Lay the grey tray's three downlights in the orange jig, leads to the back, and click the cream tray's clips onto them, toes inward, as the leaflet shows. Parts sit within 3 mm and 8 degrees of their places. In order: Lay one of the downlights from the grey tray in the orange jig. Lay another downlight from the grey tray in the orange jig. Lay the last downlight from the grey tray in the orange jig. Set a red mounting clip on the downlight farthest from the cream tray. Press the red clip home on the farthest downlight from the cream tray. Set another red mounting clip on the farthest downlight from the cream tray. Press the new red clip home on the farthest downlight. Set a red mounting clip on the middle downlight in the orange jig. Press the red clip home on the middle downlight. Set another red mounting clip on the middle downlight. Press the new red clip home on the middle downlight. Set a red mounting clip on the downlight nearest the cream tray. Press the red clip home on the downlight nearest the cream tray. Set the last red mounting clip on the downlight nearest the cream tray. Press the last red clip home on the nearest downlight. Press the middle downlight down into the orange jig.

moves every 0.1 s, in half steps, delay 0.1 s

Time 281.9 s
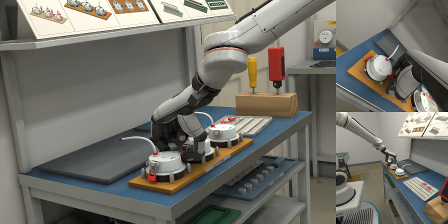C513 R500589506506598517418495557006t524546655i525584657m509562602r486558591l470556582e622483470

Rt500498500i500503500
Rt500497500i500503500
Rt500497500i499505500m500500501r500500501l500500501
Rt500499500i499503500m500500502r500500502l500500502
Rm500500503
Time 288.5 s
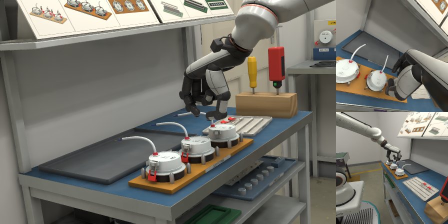C513 R519569529493600507441490580011t524544655i525590657m509562605r486558594l470556585e642485462

R538510595501538489500
R540514599501540489500
R538518599501540489500
R536522600502538489500
R536524602503538491500
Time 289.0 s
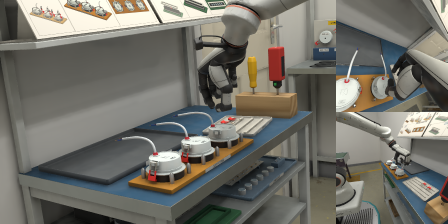C513 R528572552502600505469496595011t524544655i525590657m509562605r486558594l470556585e630483466

R538524599503538491500
R538524599503538491500
R537524597502538489500
R538526599502538489500
R537526597503538491500
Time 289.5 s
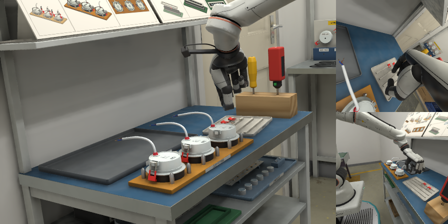C513 R538577579512599501504498600011t524544655i525590657m509562605r486558594l470556585e613484479

R538526595503536491500
R536526589503534491500
R530522570504528492500
R520516546504518494500
R510506524
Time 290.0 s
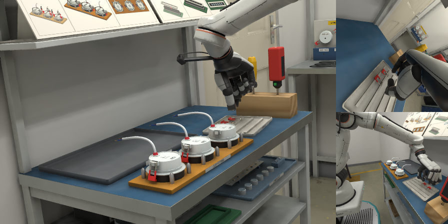C513 R547583602519598496535497594011t524544655i525590657m509562605r486558594l470556585e598491497

R505504509501502497500
hold
hold
hold
hold
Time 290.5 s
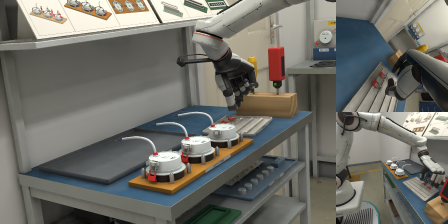C513 R549584605521598496539495592011t524544655i525590657m509562605r486558594l470556585e597493500

R501500497
hold
R502500499
R502500499
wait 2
R500506500498500494500
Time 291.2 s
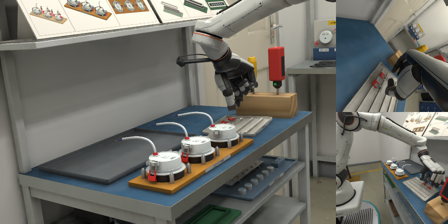C513 R549584605521598496538495592011t524544655i525590657m509562605r486558594l470556585e596493500

R497512503498502488500
R494520506495502479500
R494522508490502472500
R492520507487504468500
R494516506485504469500
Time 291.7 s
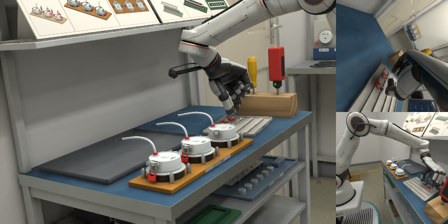C513 R548587607538592491539493592011t524544655i525590657m509562605r486558594l470556585e589499506

R495512504483504468500
R497508503485504467500
R496508501485504469500
R498508501489504474500
R499514498492504482500
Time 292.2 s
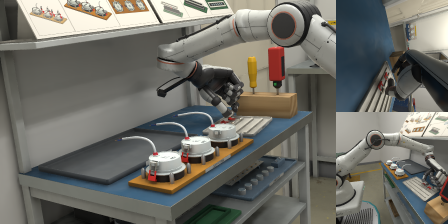C513 R547588608561576477541495591011t524544655i525590657m509562605r486558594l470556585e574516517

R503520497494502489500
R506518498
R506512498499500498500
R503506497
R503504497
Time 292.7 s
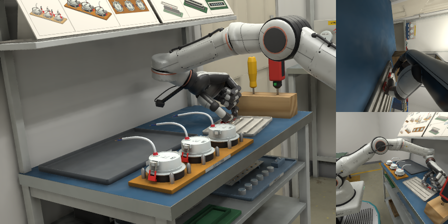C513 R547591608565571473542495591011t524544655i525590657m509562605r486558594l470556585e570524521

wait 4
R505502496
hold
R506502498
hold
hold
hold
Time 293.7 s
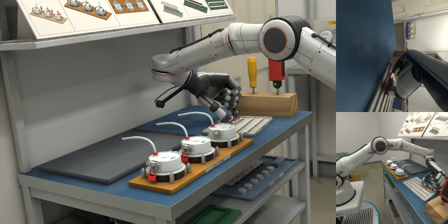C513 R547592608565571473542495591011t524544655i525590657m509562605r486558594l470556585e570524521

R505504496
hold
R505500496
Rt501499500
hold
hold
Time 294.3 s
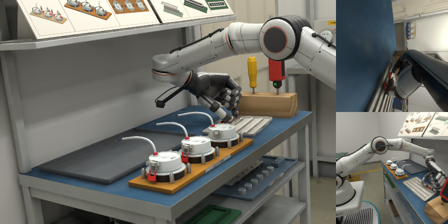C513 R547592608565571473542495591011t524544655i525590657m509562605r486558594l470556585e570524521

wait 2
R504502499
Rt500503500i500497500
R503502497t500505500i501495500
Ri501495500
Rt500503500i501495500
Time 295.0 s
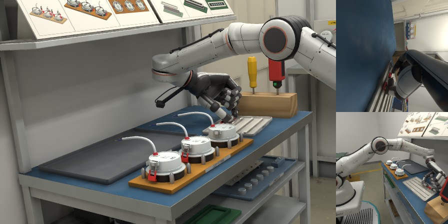C513 R547592608565571473542495591007t524546655i525588657m509562605r486558594l470556585e570524521

Rt500502500i500495500
Rt500502500i500495500
Rt500503500i500495500
Rt500500499i500498499
Rt501501498i501498498m500500497r500500496l500500497
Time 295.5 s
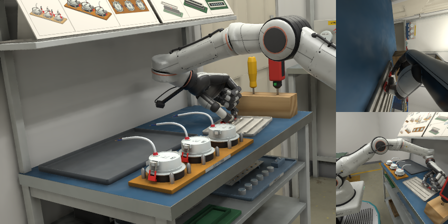C513 R547592608565571474542495591001t524549655i525582658m509562605r486558594l470556585e570524521

Rt501504498i501496498m500499495
Rr500500496l501500496
Rm500500495r500500496l501501496
Rt500504499r500500496
Rt500505498i500495498m500501497r499501497l500501497
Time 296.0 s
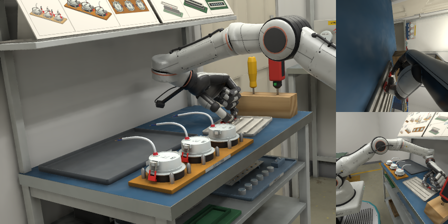C513 R547592608565571474542495591001t525548655i526581657m509561599r486557589l470556580e570524521

R504494494t500507497i501493496m500501496r499501497l500501497
R505486490497496503500t501508497m500500496r500501496l500501497
R508484478495490510500t501507498i501494497m500500496r500501496l500501497
R510488467493484517500t501506497m500501496r500501497l500501497
R511492456491480522500t501507497r499502498l500501498
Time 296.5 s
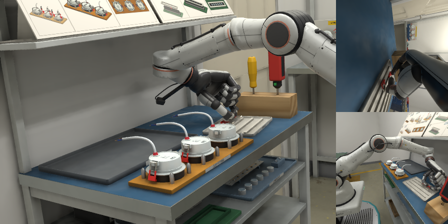C513 R547590606564572474539498592001t524549655i526581657m509562593r486559583l469558575e572519518

R510492448487476525500i501493497m500501498r499502498
R510490448488476527500t501508496i501492496
R507488451489478529500
R504488456487478530500r500501499
R503486459485478530500
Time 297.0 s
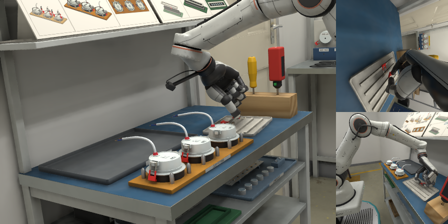C513 R549588593552582478517515597002t524549655i526581658m509564590r485560580l469559573e588498504

R502484463484478529500
R499482466484478529500
R499482471487480530500
R497482472487480530500
R497482472485480530500
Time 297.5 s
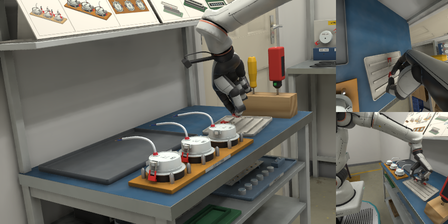C513 R547585584535591476491529595002t524549655i526581658m510564589r486561580l469559573e603489493

R495482474485480530500
R494482477487480530500
R494482477487480530500
R494484475487480532500
R494484475487482532500
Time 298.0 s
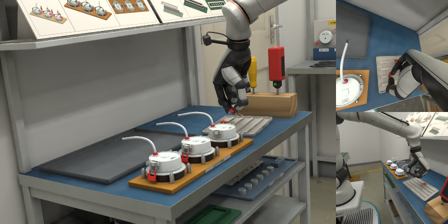C513 R543580576516594469464535587002t524549655i526581658m509564589r486561580l469559573e612485486

R495486472487482532500
R495486472487480532500
R494488470490480533500
R494490470490482533500
R494490468488482534500
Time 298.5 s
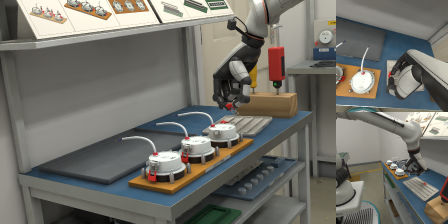C513 R540576568495592461439528574002t524549655i526581658m509564589r486561580l469559573e618484481

R493492467488482534500
R494494464488484534500
R492494465490484533500
R493496467490484533500
R494500468491486530500
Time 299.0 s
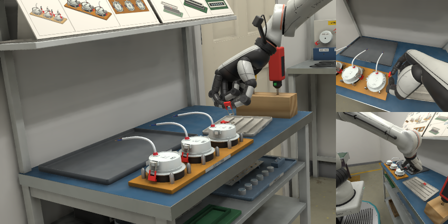C513 R536573559475584452422512561002t524549655i526581658m509564589r486561580l469559573e620484480

R496510476494490525500
R497516484495494516500
R499514492
hold
R503502497t501507497i501493496l500500499
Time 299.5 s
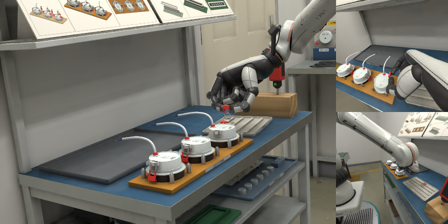C513 R533574554464576446416499555002t524549655i526581658m509564589r486561580l469559573e619484483

Rt501505498i501495497
R502502499498500501500t501504498m500500501r500500501l501500501
R501504497497498503500m500499502r500499502l501499502
R499508496493498504500m500499503r500499503l501499503
R498508494492498503500i501496498
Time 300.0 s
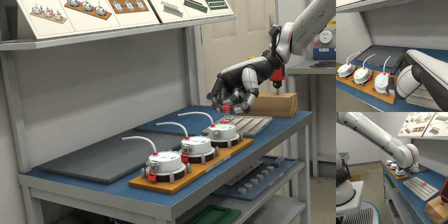C513 R533575553464575444416499554002t525548655i526581657m509563591r486560581l469558574e619484484

R499508496494498502500
R501508496
R501506497498500501500
R501506497
R502506499
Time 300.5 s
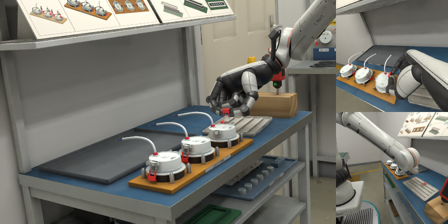C513 R533577552463572441415501553002t525548655i526581657m509563593r486560583l469558575e618485487

hold
R502504499
R501504497
R501506497
hold
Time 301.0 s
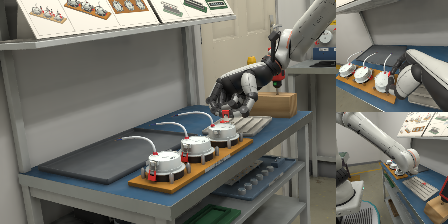C513 R533578552463572441415501553002t525548655i526581657m509563593r486560583l469558575e618485488

R504504499
R504504499
R501502497
R501500497t500505498l501500500
Ri501495498r500500499
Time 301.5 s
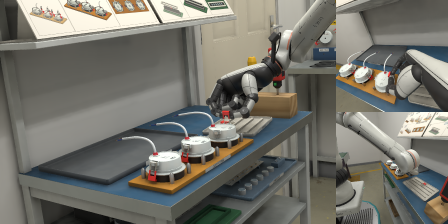C513 R533578552463572441415501553002t525549655i526581657m509563593r486560583l469558575e618485488

hold
Rm500501499l501501499
hold
hold
R503502497i500496498m500500501l500500501
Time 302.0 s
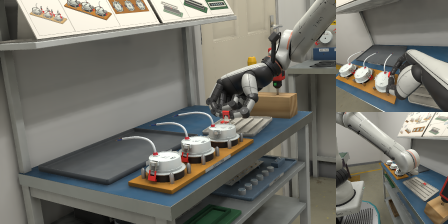C513 R533578552463572441415501553002t524549655i526581657m509564592r486560582l470559574e618485488

R506502492t501504499m500499501r500500501
R508500491t500502499i500498499r500500501
Rt500499500i501500500m500500499r500500499l500500499
Ri501501500m500501499r500500499
Rt500498500i500502500
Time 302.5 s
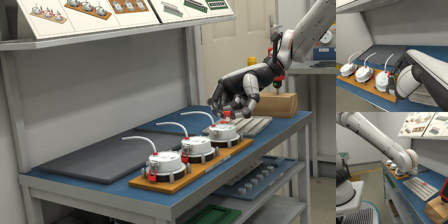C513 R533578551463572441415501553002t524548655i526581657m509563592r486560582l469559574e618485487

Rt500495500i499507500m500499504r500499503l501500502
Rt500494500i498508500m500499508r500497505
Rt500497499i499506499m499500508r500496505l501497505
Rm499499508r500497505l500498504
Rm500500503r500500503
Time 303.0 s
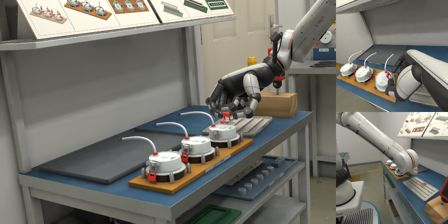C513 R533578551463572441415501553012t524543654i525590657m509563600r486556587l469556578e618485487

Rt500501500m500500503r500500503l501500502
R501502497504500499500t500499500i499501500m500500503r500500503l501500502
R501500496511502494500r500500503l500500502
R500498494518502490500i500501500r500501502l500500503
R499498492525502487500r500501502
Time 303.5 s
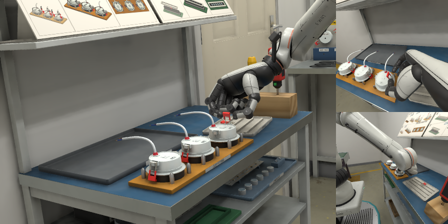C513 R533578551465576445416500554013t524542654i524592657m509562605r486556592l469556582e619485485

R497498492530504483500
R497498491534504482500l501499501
R498498488536504482500
R498500488534504482500
R499500490534506482500
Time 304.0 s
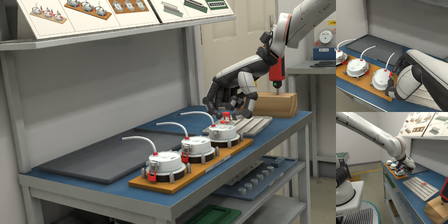C513 R533579550478593470417498556013t524542654i525592657m509562605r486557594l470555584e624483470

R499500490533504485500
R497498491528502489500
R497500492520502491500
R501500496511502494500
hold
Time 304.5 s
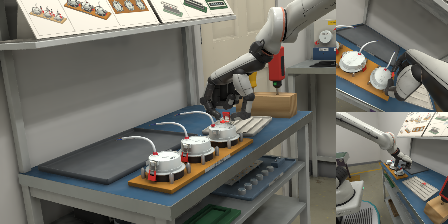C513 R533580550489599494419495558013t524542654i525592657m509562605r486557594l470555584e631484460

hold
hold
R501494497500498500500
R501488496500496500500t500503501i500497500
R501490496t500505501i500495500
Rt500504500i500495500
